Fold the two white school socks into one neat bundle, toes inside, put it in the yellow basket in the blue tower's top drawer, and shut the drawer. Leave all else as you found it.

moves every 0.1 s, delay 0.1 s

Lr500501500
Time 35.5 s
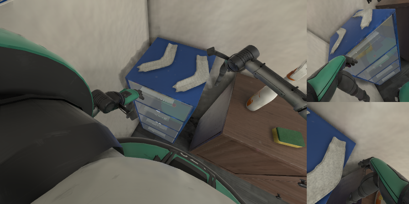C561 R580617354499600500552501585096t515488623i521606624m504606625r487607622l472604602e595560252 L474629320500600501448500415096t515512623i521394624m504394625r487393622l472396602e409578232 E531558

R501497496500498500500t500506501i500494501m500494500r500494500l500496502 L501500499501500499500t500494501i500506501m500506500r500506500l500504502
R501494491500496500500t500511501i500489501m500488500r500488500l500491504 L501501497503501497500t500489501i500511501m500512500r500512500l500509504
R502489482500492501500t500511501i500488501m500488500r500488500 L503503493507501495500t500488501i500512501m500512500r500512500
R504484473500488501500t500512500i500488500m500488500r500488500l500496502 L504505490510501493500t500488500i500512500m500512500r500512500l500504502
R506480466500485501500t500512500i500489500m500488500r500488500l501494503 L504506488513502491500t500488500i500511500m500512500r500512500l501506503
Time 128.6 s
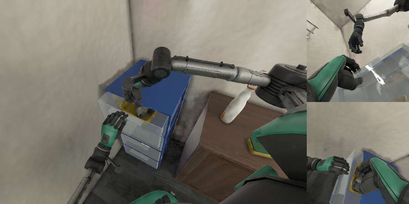C546 R484588334499600491423505564020t515530624i521564625m504564626r488565622l472567609e588546314 L473617340543512589494599489016t515463624i522432625m504432625r487432622l472434609e438603221 E475541

L514500528
L510500520
L507500515
L506500512
L506500510499501500500
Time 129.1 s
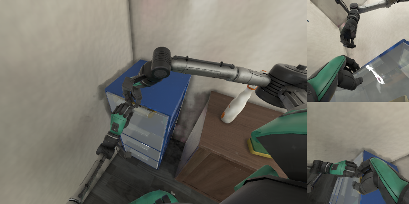C546 R484588334499600491423505564020t515530624i521564625m504564626r488565622l472567609e588546314 L478617351543513589495599488016t515463624i522432625m504432625r487432622l472433609e443600233 E475541

L505501509
L503501506e497496507
L502501504498500501500t503476490i499512497m500507498r500504499l500501500e495497503
Lt500496499i500502500m500501500r500501500l500501500
L502501503t500501500i500499500m500499500r500499500l500499500
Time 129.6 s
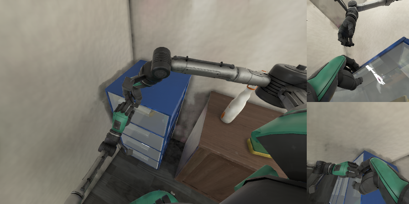C546 R484588334499600491423505564020t515530624i521564625m504564626r488565622l472567609e588546315 L479617353543513589494599489017t515464624i522432625m504432624r487432621l472434609e443599237 E475541

L501501502t500501500i500498500m500498500r500498500l500498500
Lt500502500i500498500m500498500r500497500l500497500
L500501500i500497500m500497500r500497500l500497500
Lt500511500i500491501m500492501r500493500l500492500
L500500500t500515500i500487501m500488501r500493500l500491500
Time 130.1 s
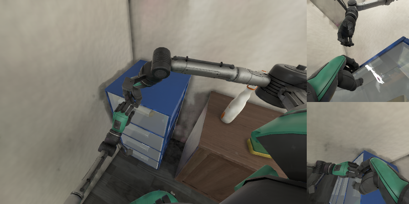C546 R484588334499600491423505564020t515530624i521564625m504564626r488565622l472567609e588546314 L479618353544514589494599487026t515469624i522428625m504427624r487426622l472428609e443599236 E475541

Li499486501m500488501r500497500l500494500
Lt500507500i499486500m500489501r501501500
Li500486500m500491501
L499495501i500486500m500491501r500501500
L498494499i500486500
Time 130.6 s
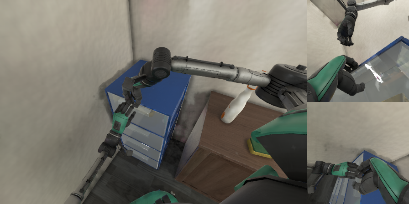C546 R484588334499600491423505564020t515530624i521564625m504564626r488565622l472567609e588546314 L479619352544515589493599487047t515481624i521422625m504418624r488424622l473422609e442599235 E475541

L497494495i500486500m499494501
L494496489i500497500m499498501
L490497482i500509500m500505500
L485497475i500512501m500509500
L481498471i500511500m500509499
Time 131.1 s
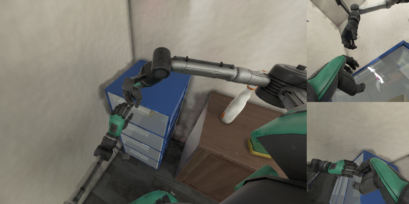C546 R484588334499600491423505564020t515530624i521564625m504564626r488565622l472567609e588546314 L475617345543515589494599487050t515482624i521417625m504417626r487424622l473422609e438602226 E475541

L479499467i500507500m500507500
L480499469i500504500
L484500476
L490500486
L496500494
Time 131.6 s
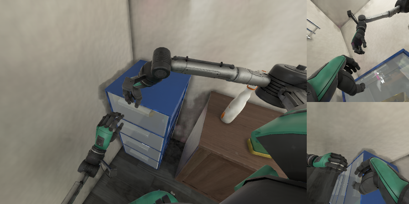C546 R484588334499600491423505564020t515530624i521564625m504564626r488565622l472567609e588546314 L466617331543514589493599487042t515482624i521424625m504424626r487424622l473422609e430603211 E475541

hold
hold
hold
hold
hold
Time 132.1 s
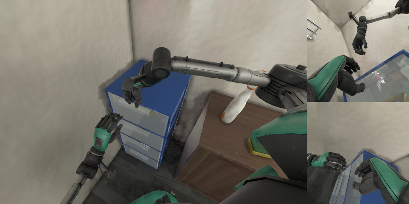C546 R484588334499600491423505564020t515530624i521564625m504564626r488565622l472567609e588546314 L466617331544514589494599487042t515482624i521425625m504424626r487424622l473422609e430603211 E475541

hold
hold
hold
